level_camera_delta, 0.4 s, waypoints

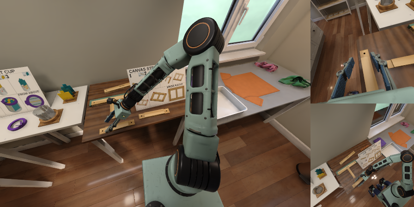R -287 569 303, -68 69 -25, -33 2 94, 60. Base. Camera 643, 0 77 64, 100 0 0

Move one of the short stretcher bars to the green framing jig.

R497547507500501500500 B500500500
